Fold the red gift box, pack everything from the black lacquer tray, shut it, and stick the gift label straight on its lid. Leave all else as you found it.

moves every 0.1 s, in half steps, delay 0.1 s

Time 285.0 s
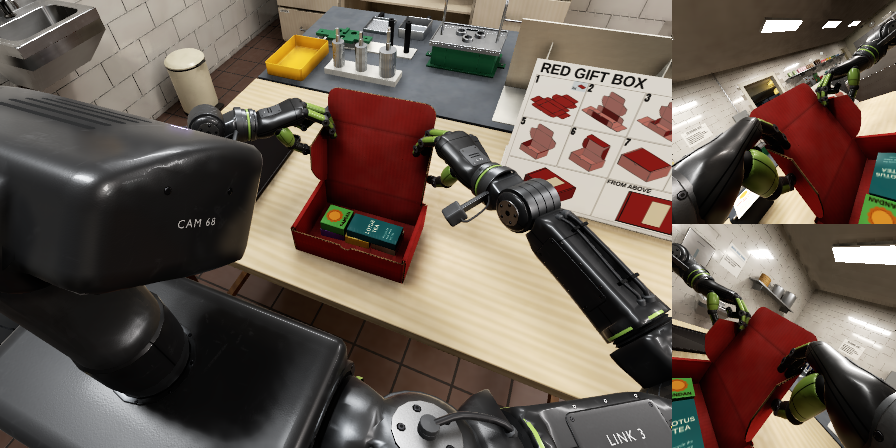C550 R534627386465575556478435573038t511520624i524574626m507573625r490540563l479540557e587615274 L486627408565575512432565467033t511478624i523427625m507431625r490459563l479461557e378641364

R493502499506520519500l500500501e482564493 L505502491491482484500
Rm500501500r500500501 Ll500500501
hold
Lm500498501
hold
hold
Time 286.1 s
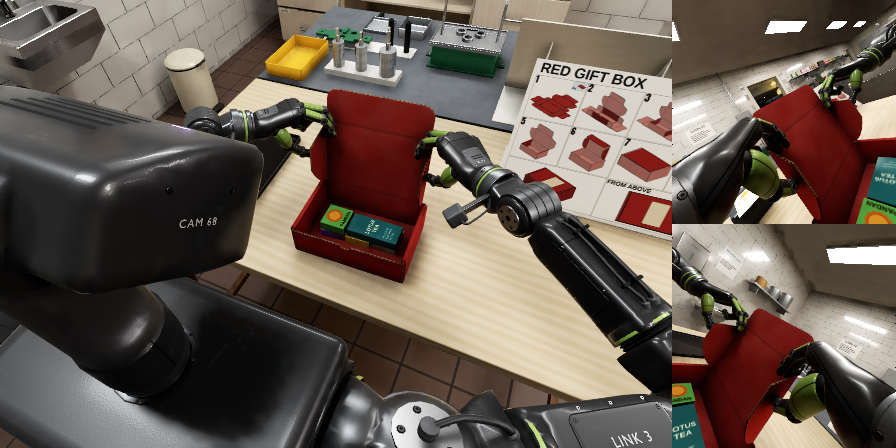C550 R535626385464575555475436572025t514528623i523567624m507568624r490540563l479539557e588613272 L484626407565575512430565469046t513484625i523424625m506423625r490460565l478461559e376640363

R516442491499478483500t501492502m500505501r500500502l500500502 L477440508510518513500
R521422489500484485500t501489502m499506502 L475424513508514514500
R518424490497494488500t502494501m500503501r500500502l500500501 L475434517500510515500t501500500
R510434493492504491500t501498500m499500500 L477456523489508520500
R501452497488518492500t500501500m500499500 L481478526482504523500
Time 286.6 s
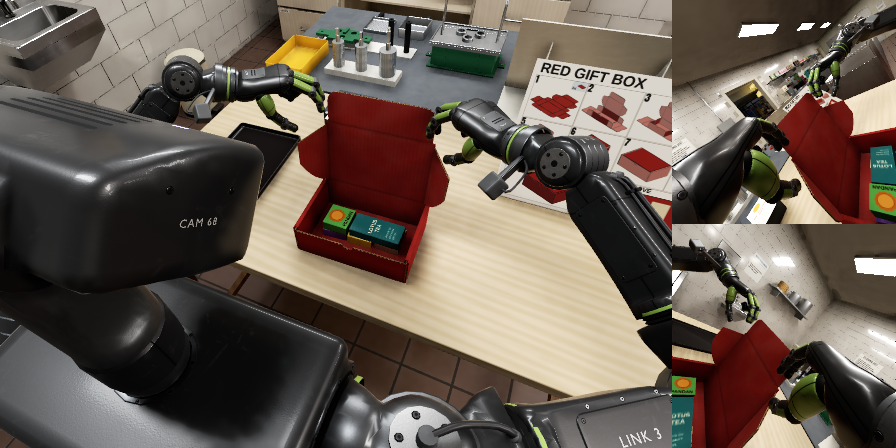C550 R539611383468581549458442569037t516520625i523571626m506572626r490540565l478539559e588608275 L478611409555583507418555483051t515487624i523420625m506420625r490460566l478461559e378628371

R496464500487528495500t499503500 L483490527478502525500
R494468501488534497500t499502500e498454512 L483494527477500527500e522476515
R492468501486534497500e495456519 L482494525475500528500e535450526
R491466500485534496500 L483494527475500528500
R492466501485534496500 L482492529475500528500
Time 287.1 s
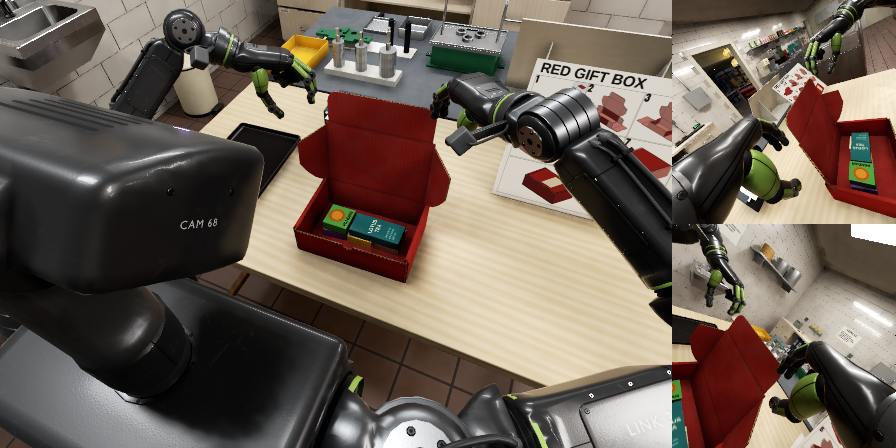C550 R539602383485589544476454585034t515522625i523571626m506571626r490540566l478539559e588596278 L473609416533593486407529476051t515487624i523420625m506420625r490460566l478461559e386616378

R493468503488534497500 L483498527475500528500
R489468505488534497500 L485496522480500524500
R482472510488532497500
R469478520490530498500
R449486537495528498500 L497498497
